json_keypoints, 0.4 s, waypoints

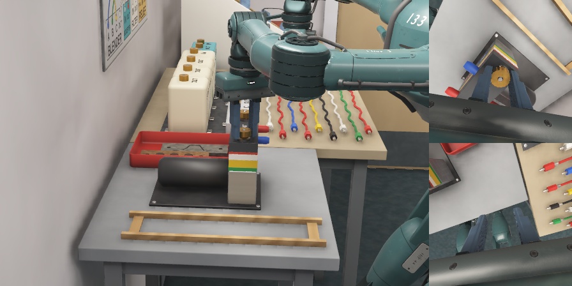R 316 -244 201, 0 1 -100, -15 -99 -1, 42. L 428 21 160, 0 0 -100, 90 44 0, 27. Base. Camera 432 1359 626, 4 -94 -35, -100 -5 1
{"right": {"points": [316.0, -245.3, 320.6, 321.1, -213.6, 200.9, 311.6, -275.3, 200.4]}, "left": {"points": [428.1, 21.0, 279.6, 449.1, 31.5, 159.6, 406.9, 11.0, 159.6]}, "base": [0.0, 0.0, 0.000]}

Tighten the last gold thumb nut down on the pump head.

{"right": {"points": [316.4, -245.1, 320.6, 321.5, -213.5, 200.8, 312.0, -275.2, 200.3]}, "left": {"points": [428.1, 21.0, 278.6, 455.9, 34.7, 158.6, 400.2, 7.7, 158.6]}, "base": [0.1, 0.0, 0.000]}
